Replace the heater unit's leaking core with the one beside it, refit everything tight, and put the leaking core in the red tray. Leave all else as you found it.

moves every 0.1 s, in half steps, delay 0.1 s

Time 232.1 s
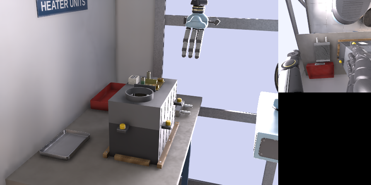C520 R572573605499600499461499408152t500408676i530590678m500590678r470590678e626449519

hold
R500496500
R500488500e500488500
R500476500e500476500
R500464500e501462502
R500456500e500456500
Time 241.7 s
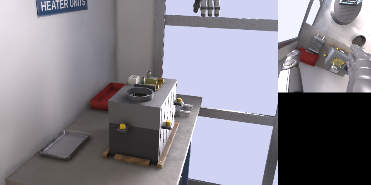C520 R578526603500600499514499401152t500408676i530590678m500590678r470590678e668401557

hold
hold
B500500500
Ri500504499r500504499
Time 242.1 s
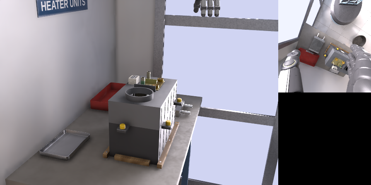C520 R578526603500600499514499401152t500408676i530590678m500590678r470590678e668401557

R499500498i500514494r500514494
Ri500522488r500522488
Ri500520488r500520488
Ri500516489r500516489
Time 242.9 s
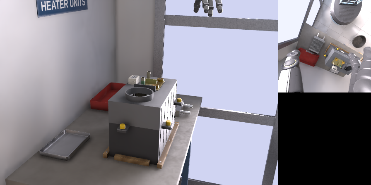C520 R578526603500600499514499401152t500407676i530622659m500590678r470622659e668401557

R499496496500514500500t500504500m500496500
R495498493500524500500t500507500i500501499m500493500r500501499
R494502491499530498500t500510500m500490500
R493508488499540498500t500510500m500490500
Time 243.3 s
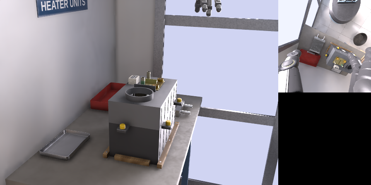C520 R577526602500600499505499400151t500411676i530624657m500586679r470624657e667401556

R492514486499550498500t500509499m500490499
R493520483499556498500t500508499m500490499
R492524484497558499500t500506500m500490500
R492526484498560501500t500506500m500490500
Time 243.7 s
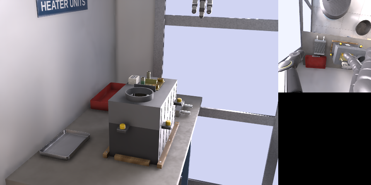C520 R576528599501600498473498404126t500423676i530625657m500572678r470625657e664402555

R492526484498560501500t500507500m500489500
R493526481498560501500t500508500m500489500
R493528481497560499500t500508500m500489500
R492530484497560499500t500508500m500488500
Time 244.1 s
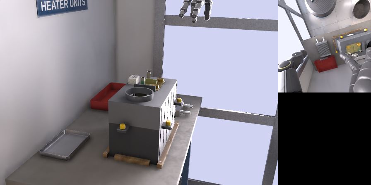C520 R574534596500600496435497424106t500431676i530625657m500559678r470625657e661403554

R492530484498560501500t500509500m500488500
R492530484498560501500t500509500m500488500
R493528483498560501500t500509500m500489500
R493530483496562501500t500509500m500489500
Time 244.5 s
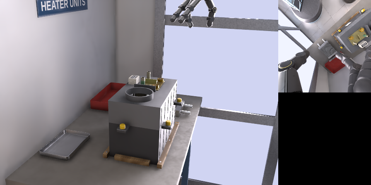C520 R572540593499600495409497458082t500440676i530625657m500545678r470625657e657404553

R493532481496560501500t500509500m500488500
R493532481496560501500t500509500m500489500
R491532482496560501500t500510500m500495500
R493534481494560502500t500511500m500496500
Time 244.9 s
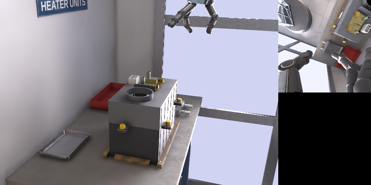C520 R571546589496600493400496500059t500450676i530625657m500531678r470625657e653405552

R492536480493560505500t500512499
R492538480493560505500t500512499
R491538478492560507500t500504500
R491540478492560507500t500508498i500497503m500486496r500497503
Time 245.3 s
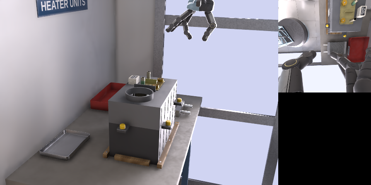C520 R569554585491599492409496542042t500462676i530625657m500528678r470625657e649406551

R493542477491558510500t500501500i500501500m500499500r500501500
R490544476490558513500t500504500m500503501
R492548473490558517500t500503501i500501499r500501499
R490552470490558519500t500506499i500499501m500492498r500499501
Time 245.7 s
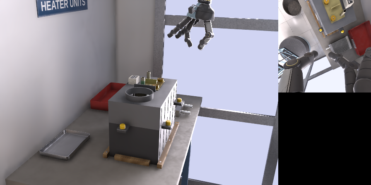C520 R567562581482598491435495576034t500467675i530625657m500524677r470625657e646407550

R490552470490554523500t500515495i500496503m500475490r500496503
R492542475493540520500t500501500i500501499m500503500r500501499
R498530484496526517500
R496524484497520514500
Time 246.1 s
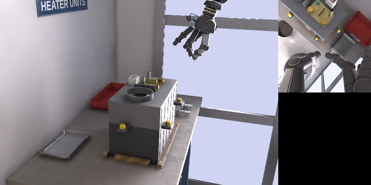C520 R565572576466594495468494594013t500476673i530622660m500512673r470622660e645409556

R497524486496518512500m500506502
R497524488496518512500
R497526486496518512500
R496524484497516514500e529546605
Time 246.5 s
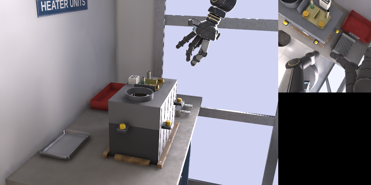C520 R564577573459591498481493598033t500471675i530624657m500527678r470624657e649413569

R494524485498514516500e526554604
R494524485498514518500e522558599
R496526484498516516500
R495530483498516518500e502570585
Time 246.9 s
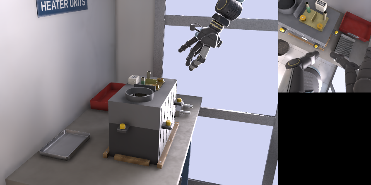C520 R563582570450587503493493599034t500471675i530624657m500527678r470624657e653423588

R494538479501520523500e487588587
R492546475500522528500e467602580
R491552471501524530500e441610564
R489554468502524532500e416616542
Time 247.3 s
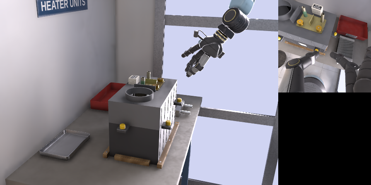C520 R561588567439578510508493599034t500471675i530624657m500527678r470624657e650439603

R490558465504524533500e391622517
R490560465506524532500e373620490
R491562467507524529500e366618467
R493556472508520525500e388612467
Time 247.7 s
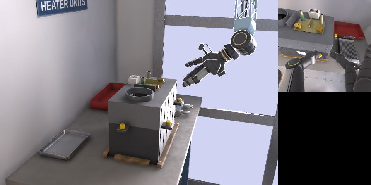C520 R559599561426563523526494597034t500471675i530624657m500527678r470624657e631461608

R496550480507516519500e418608479
R499538487505512513500e445584487
R499530492504506509500
R500518494
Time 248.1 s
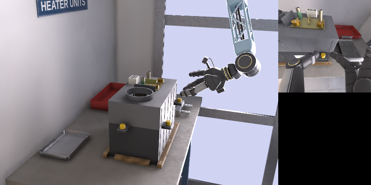C520 R558608557422552535537495593034t500471675i530624657m500527678r470624657e614482604

R502508499501502502500
R500500500
hold
hold
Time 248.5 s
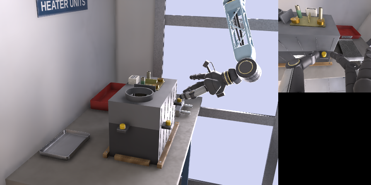C520 R558610556421550536539495592034t500471675i530624657m500527678r470624657e612486603

R491504506
R484512508502500499500
R477526511
R476536510
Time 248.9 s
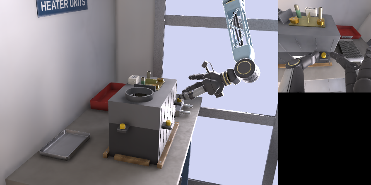C520 R556611557421550536539495592034t500471675i530624657m500527678r470624657e611486603

R483536507
R493530503
R498516501
hold
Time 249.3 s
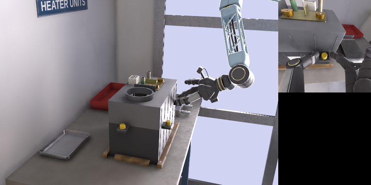C520 R552618559421550537539494592034t500471675i530624657m500527678r470624657e609492603

hold
Rt500499501m500498500
Rt500499500m500495500
Rm500495500
Rm500495500
Rm500498500
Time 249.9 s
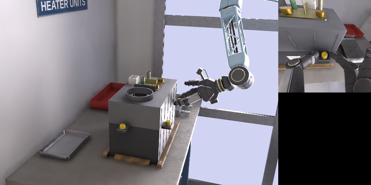C520 R552619559421550536539494592031t500469676i530624657m500524678r470624657e609493603

Rt500510497i500497502m500485494r500497502
Rt500517495i500493506m500475490r500493506
Ri500493506m500477490r500493506
Rt500516494i500492506m500476489r500492506
Rt500519493i500492506m500471486r500492506
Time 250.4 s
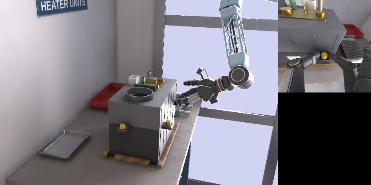C520 R552619559421550537539494592021t500474675i530619662m500518677r470619662e609492603

R502502499t500522491i500492506m500466482r500492506
R504500499t500525490i500492505m500462479r500492505
R507492497t500527488i500492505m500458474r500492505
R507468497t500526488i500493504m500457473r500493504
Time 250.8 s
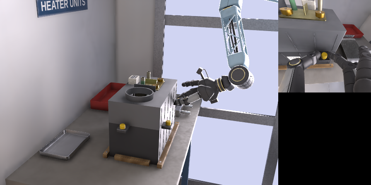C520 R552618559421549537540495592017t500477674i530609669m500517677r470609669e609492603

R505446496i500493504r500493504
R506450498t500529487i500494503m500458474r500494503
Rt500524490i500494503m500464480r500494503
Rt500519493i500494503m500470486r500494503
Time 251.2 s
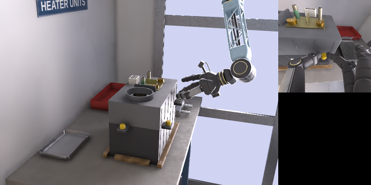C520 R553611558421550537539494592013t500479673i530601674m500514675r470601674e611484602

Rt500513496i500493503m500477491r500493503
Rt500511497i500496502m500481492r500496502
R500492500t500508498i500498501m500485494
R501480504499498498500t500507498i500499500m500489496r500499500
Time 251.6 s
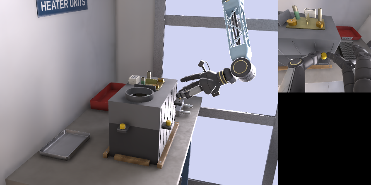C520 R553611559421550537539494592014t500478674i530594677m500515677r470594677e612484602

R515476522498492490500t500506498m500491497r500500499
R534486553496482478500t500505498i500501499m500493497e579408531
R551502579492474469500t500506498m500492497e609394541
R559514589492472464500m500490496r500501500e613396535
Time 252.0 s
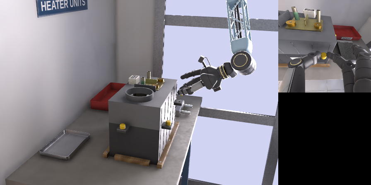C520 R556608563423555531533493594015t500477675i530593677m500515677r470593677e619474605

R561522588493470462500t500507498m500489496r500501500
R556528587495470461500t500508497m500488495
R556530592497468460500t500510497m500486494
R552532600500468457500t500509497
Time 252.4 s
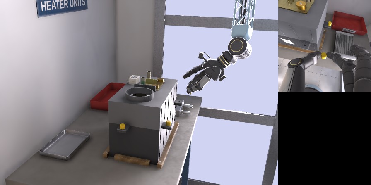C520 R567612579434574514512492599015t500477675i530594676m500515677r470594676e639456610

R546534605501466454500t500510497m500485495
R536536608504466455500
R529538611506466455500
R519536613510468455500
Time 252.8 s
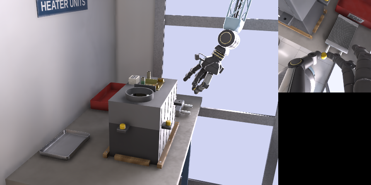C520 R577620599456590501486492599015t500477675i530594676m500515677r470594676e644449608

R508534613513468456500
R501538611515468457500
R497542611518468458500
R492550604521470461500
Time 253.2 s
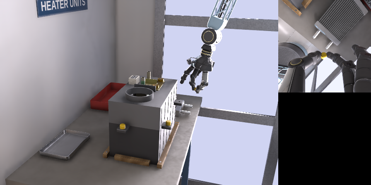C520 R581627621483599500462493592014t500477675i530594676m500515677r470594676e632452602

R491558596521470466500
R492572578519476471500
R494580561515482479500
R494576533513488489500
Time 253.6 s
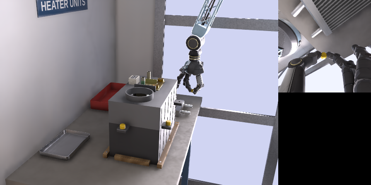C520 R581639641506599510443495582014t500478675i530594676m500515677r470594676e614467597

R496562512
R498548501
R499538498t500509497m500488495
R499524496t500505498m500493497
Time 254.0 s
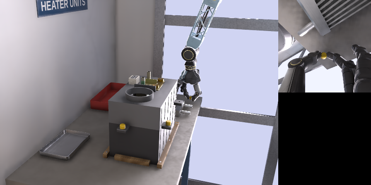C520 R581652646510598515439494579014t500478675i530594676m500515677r470594676e606480595

Rt500503499i500501500m500496498
Rt500504499i500502499m500494498r500501499
R500502500t500503499m500494498r500502499
Rt500504499m500492497
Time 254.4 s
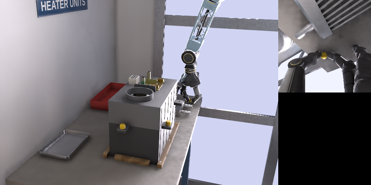C520 R580655646510598516439494579016t500478675i530595676m500517678r470594676e605483595

Rt500502499m500495498r500501500
Rt500501500i500499500m500499500r500499501
Rt500499500m500501500
hold
Rt500498500m500501500r500499500
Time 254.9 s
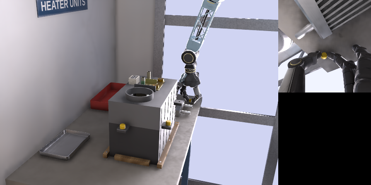C520 R580655646510598516439494579017t500477675i530595676m500518678r470595676e605483595

hold
Rt500494500m500504499
Rt500490501i500511495m500510499r500514493
Rt500488502i500522488m500508500r500520489
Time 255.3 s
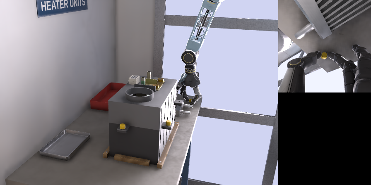C520 R580655646510598516439494579020t500476674i530595676m500520678r470594676e605483595

Rt500489502i500520488r500522486
R500496500t500490502i500516489r500516489e507496506
R500482500i500511492r500511491
R502464493500502500500t500494501r500506495
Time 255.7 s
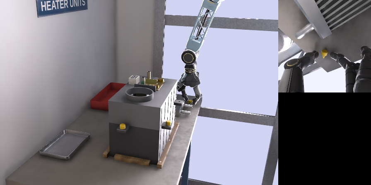C520 R580654646510598515439494579037t500467675i530617663m500527678r470618663e606482595

R503444480500506500500t500503500i500503497r500502498
R502436456499512503500t500506500i500502498
R505442425497522503500t500507500r500505496
R507454398497530503500t500505500i500505496
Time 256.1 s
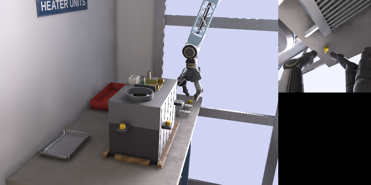C520 R581645642510598515442493581039t500465676i530621660m500527678r470621661e607473592

R508464385497534503500r500503497
R508466385498534505500i500502498
R509468387498534505500
R508470385498532505500
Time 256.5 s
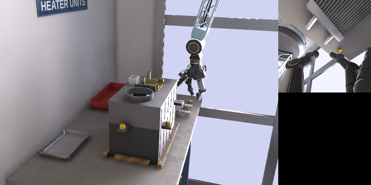C520 R582636620509599512462493592034t500470676i530625657m500527678r470624657e604461578

R507472381498532505500
R503472383498532507500
R499472384497532510500
R493472384498530512500
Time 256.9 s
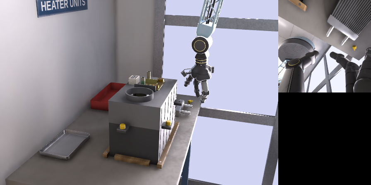C520 R584630597507599509484492598034t500470676i530625657m500527678r470625657e601451563

R489472384498528516500
R480470383499526520500
R476470385501524523500
R468472386502520527500
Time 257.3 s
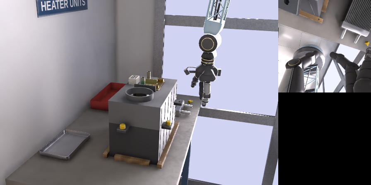C520 R581624573498600508505492599034t500470676i530625657m500527678r470625657e602443549

R462472388504518531500
R457472390504518533500e501478420
R451472392506516536500
R445474395509514539500
